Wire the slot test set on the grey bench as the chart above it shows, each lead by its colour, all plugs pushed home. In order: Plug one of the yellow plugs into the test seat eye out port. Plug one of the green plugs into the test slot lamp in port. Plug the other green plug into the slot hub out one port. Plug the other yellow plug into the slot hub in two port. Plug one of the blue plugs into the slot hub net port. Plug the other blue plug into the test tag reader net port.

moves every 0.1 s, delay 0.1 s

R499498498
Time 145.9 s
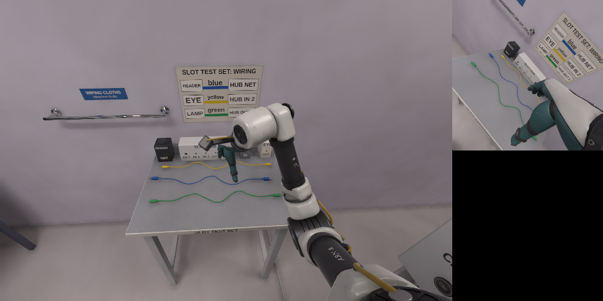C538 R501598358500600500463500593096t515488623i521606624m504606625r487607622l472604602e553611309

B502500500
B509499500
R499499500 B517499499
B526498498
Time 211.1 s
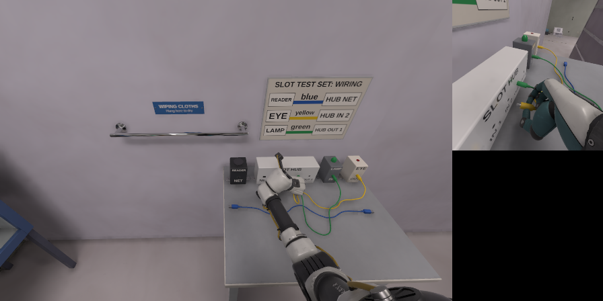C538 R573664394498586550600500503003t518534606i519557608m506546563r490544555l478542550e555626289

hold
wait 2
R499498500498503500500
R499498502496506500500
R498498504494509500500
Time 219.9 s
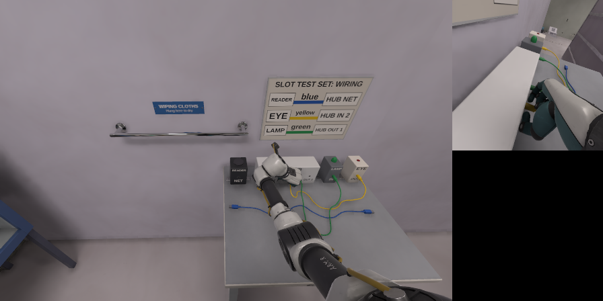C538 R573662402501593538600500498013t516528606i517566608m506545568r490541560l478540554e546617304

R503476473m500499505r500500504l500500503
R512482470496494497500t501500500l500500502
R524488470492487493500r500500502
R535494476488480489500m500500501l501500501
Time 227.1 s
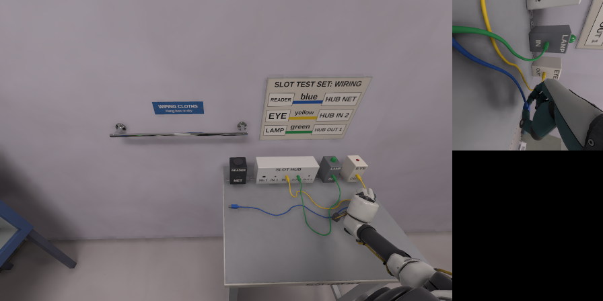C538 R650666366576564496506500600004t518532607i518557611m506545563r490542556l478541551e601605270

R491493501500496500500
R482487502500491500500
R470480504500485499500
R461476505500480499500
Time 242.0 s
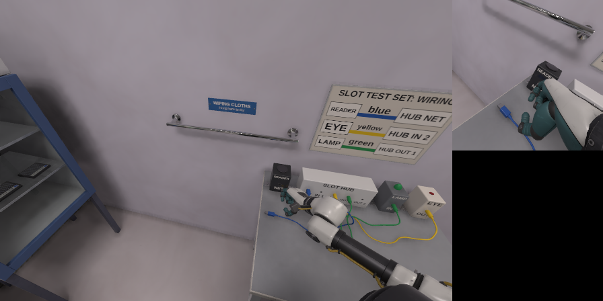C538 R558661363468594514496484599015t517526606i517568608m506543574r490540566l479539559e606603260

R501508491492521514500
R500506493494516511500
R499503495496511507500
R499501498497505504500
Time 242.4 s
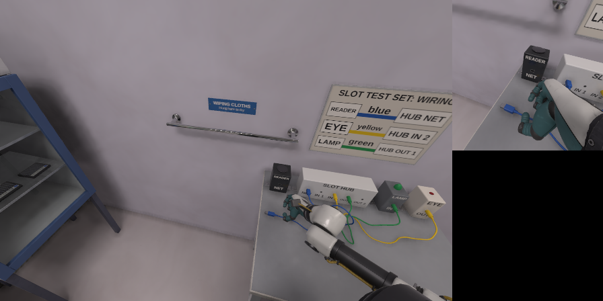C538 R558664360455588515526497596015t517526606i517568608m506543574r490540566l479539559e604606255

hold
R499499500500500500500
R499499500
hold
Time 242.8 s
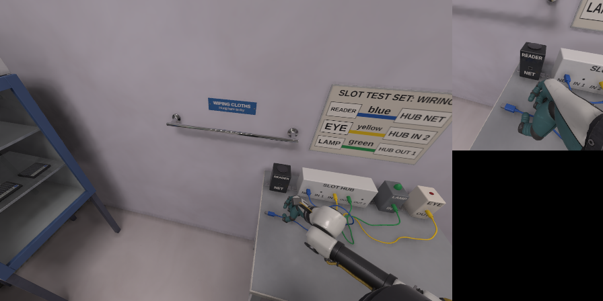C538 R558665359452586516531500595015t517526606i517568608m506543574r490540566l479539559e604606255

hold
hold
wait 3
R491504504
R483509506500499499500
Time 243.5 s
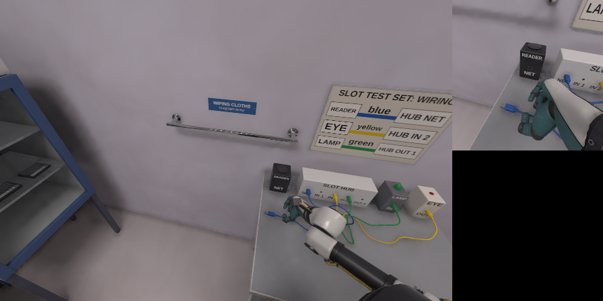C538 R558665359452587516531500595015t517526606i517568608m506543574r490540566l479539559e604606255

R477514508
R478515507500498500500
R484515505
R491513503
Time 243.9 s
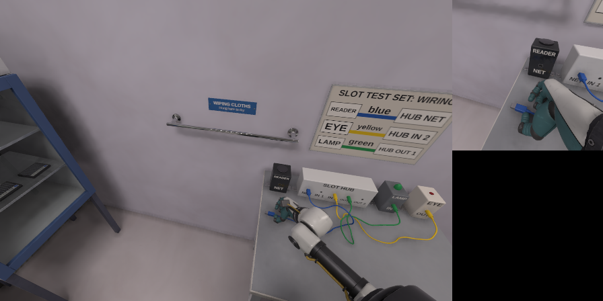C538 R550671362452586515529500596015t517526606i517568608m506543574r490540566l479539559e592619254

R497512501
R499510500
R499506500
hold
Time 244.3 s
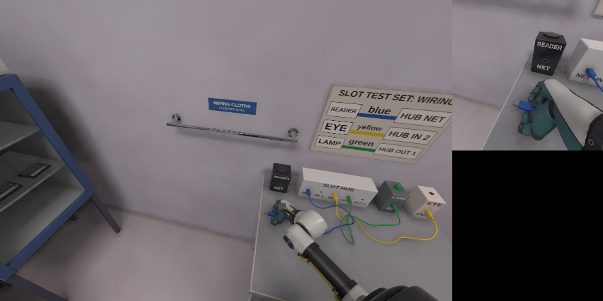C538 R549676362452586515529500596015t517526606i517568608m506543574r490540566l479539559e586623254

hold
Rt500505500i501495500
hold
Ri500495500
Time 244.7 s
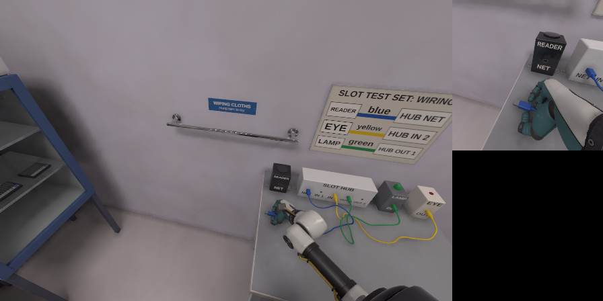C538 R549676363452586515529500596012t518527606i518566608m506543574r490540566l479539559e585623255

Ri500495500
Ri500495500
R499501499t499502500
Rt499503500i500495500
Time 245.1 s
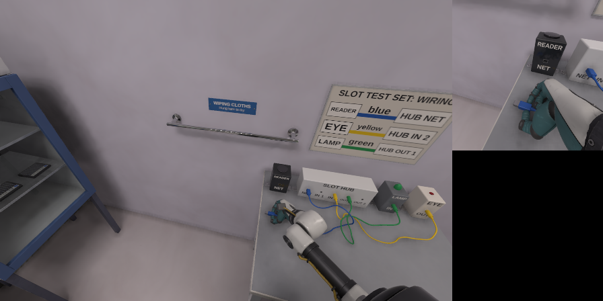C538 R549676363452586515529499596007t518530606i518561608m506543574r490540566l479539559e585623254

Rt500504500i501495500
Rt499500500i500499500
Rt500508497i501492496m500500498r500500498l500500499
Rt501516492i503485491m500500497r500500497l500500497
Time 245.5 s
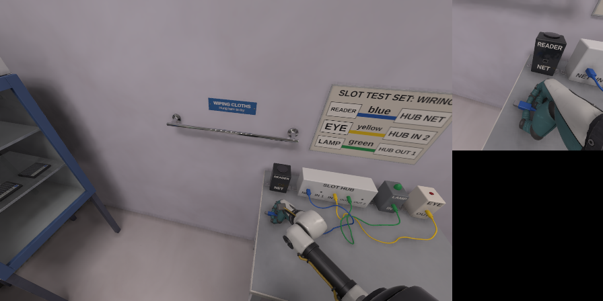C538 R548676363452586515529499596004t518532606i518559608m506543574r490540566l479539559e585623254

Rt502521488i504481487m500500497r500500497
Rm500500497r500500497l501500497
R500497499i504480487m500500497r500500497
R500491499m500500497r500500497l501501498
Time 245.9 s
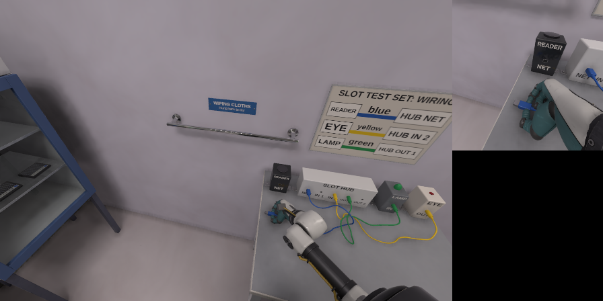C538 R549676362452586515529499596003t518533606i519559608m506543570r490540562l479540556e585623254

R503480499t502518489i504481488m500500497r500500497l500500498
R505473498t501514492i503485491m500500497l500500498
R504479498t500510495i502489494m500500497r500501497l500500498
R501490499t500509495i502490494m500500497l500501498
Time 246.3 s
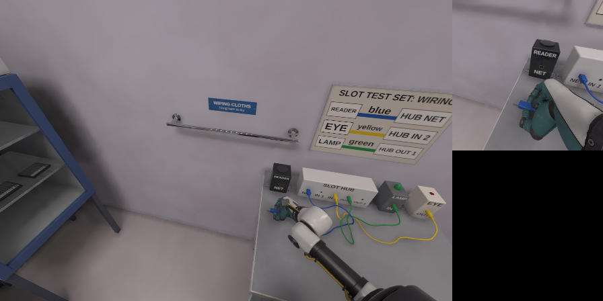C538 R550668362452587515529500596003t518533607i518559609m506543566r490540559l479540553e591619254

hold
Rm500501498r500501499l500501499
hold
R499499501500503500500
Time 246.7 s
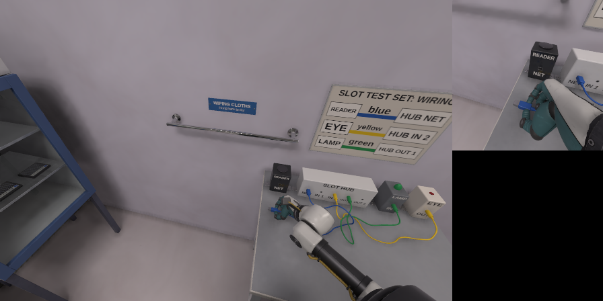C538 R550667361452587515529500596003t518533607i518559609m506544563r490541557l478541551e594617255

R500498502500508500500m500501500r499501499
R501497503500516500500
R502496505500523499500
R502496506500528499500t500511494i502489493r500501500
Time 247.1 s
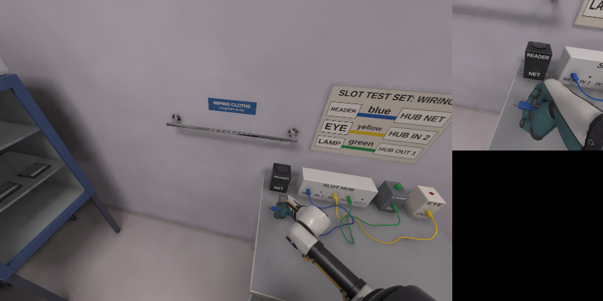C538 R551667363455586522543500590004t518533606i518559609m506545563r490542556l478541551e590620254

R501496508500530500500t501513493i503487492
R501497508500531500500t501515492i503485491
R502497508500532500500t501517491i503483489
R502496508500532499500t502518489i502482487
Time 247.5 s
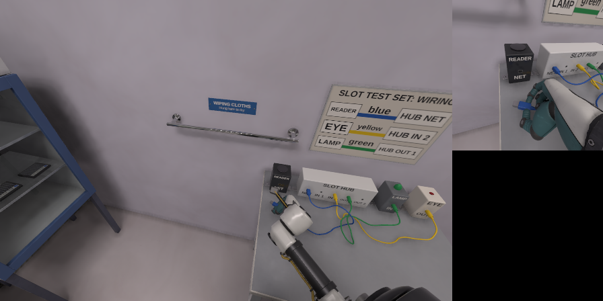C538 R553666367469586540580500560003t518533606i520559609m506545563r490543556l478541551e570631255

R502496508500532499500t503520488i503480486
R501496509499532499500t503520488
R501496509499532500500
R501496509500531500500
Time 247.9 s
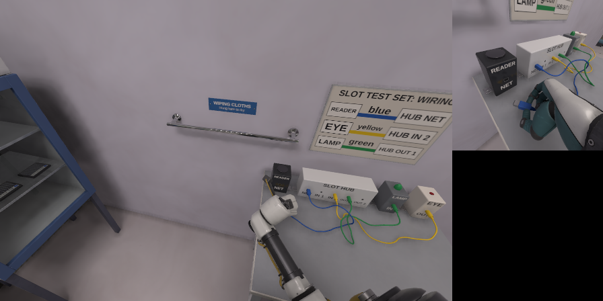C538 R555665370487587548597500525004t518533607i518559609m506545563r490543556l478541551e556635261

R501497508500531500500
R501497509500528499500t502516491i504483489m500500499r500501499l500501499
R501497510500522499500
R503498512500513500500i504484489
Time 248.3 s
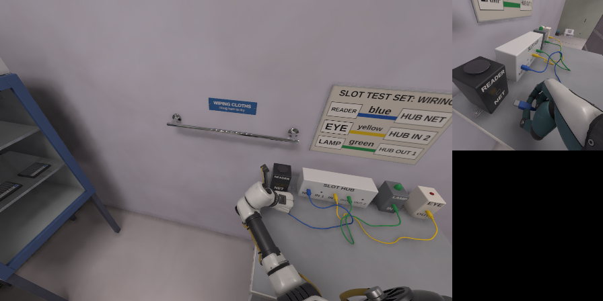C538 R557664374509586549598500482004t518533607i518559609m506545562r490543556l478542550e542633277

R504499515500506500500t501511494i502488492
R504500514t501509495i502490493
R502500508
R500499503
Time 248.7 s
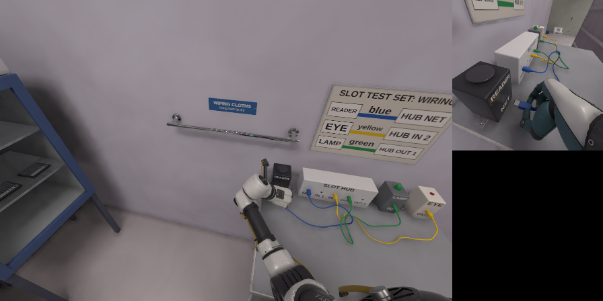C538 R558664379512587549597500477004t518533606i518559608m506545562r490544555l478542550e540630283

R499498500
hold
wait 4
R500498498
hold
